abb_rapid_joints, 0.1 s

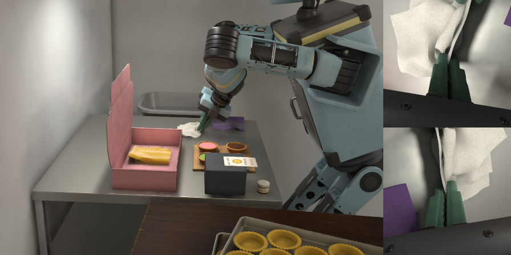R joints 115 40 -114 133 44 -67 14, 423 -114 27, 45 18 -87, 89 0 46, 2. L joints 126 7 -121 117 54 -60 33, 427 -32 30, 45 -20 -87, -89 0 -45, 2. Torso joints 433. Base. Camera 458 1451 580, 0 -94 -35, -100 -1 3
T_ROB_R: MoveAbsJ [114.8,39.7,-114.2,133.1,43.6,-66.8,13.7], vmax, fine, tool0;
T_ROB_R: g_MoveTo 2.3;
T_ROB_L: MoveAbsJ [126.3,6.9,-120.9,117.4,53.9,-59.7,33.0], vmax, fine, tool0;
T_ROB_L: g_MoveTo 2.4;
Set_torso [432.6];
Set_base [0.0,0.0,0.0];

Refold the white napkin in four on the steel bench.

T_ROB_R: MoveAbsJ [114.7,39.6,-114.2,133.1,43.6,-67.0,13.8], vmax, fine, tool0;
T_ROB_R: g_MoveTo 0.0;
T_ROB_L: MoveAbsJ [126.1,6.8,-121.2,117.5,53.9,-59.9,33.1], vmax, fine, tool0;
T_ROB_L: g_MoveTo 0.0;
